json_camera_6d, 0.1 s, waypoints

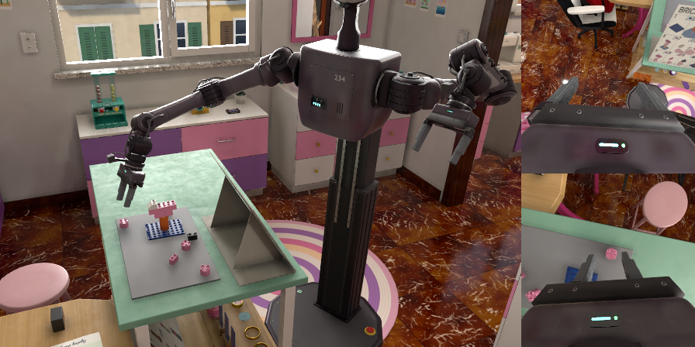R -481 95 1667, -32 93 19, -62 -36 70, 50. L 448 -54 1219, -46 89 5, -50 -31 81, 110. Base. Camera 961, 2 -89 -45
{"right": {"position": [-0.481, 0.095, 1.667], "rotation": [-0.713, -0.107, -0.693, -0.623, -0.358, 0.696], "gripper": 0.050}, "left": {"position": [0.448, -0.054, 1.219], "rotation": [-0.737, -0.345, -0.582, -0.498, -0.306, 0.811], "gripper": 0.110}, "base": [0.000, 0.000, 0.000]}

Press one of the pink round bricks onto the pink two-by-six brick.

{"right": {"position": [-0.489, 0.126, 1.684], "rotation": [-0.649, -0.099, -0.755, -0.692, -0.337, 0.639], "gripper": 0.050}, "left": {"position": [0.449, -0.054, 1.220], "rotation": [-0.742, -0.349, -0.573, -0.489, -0.304, 0.818], "gripper": 0.110}, "base": [0.000, 0.000, -0.001]}
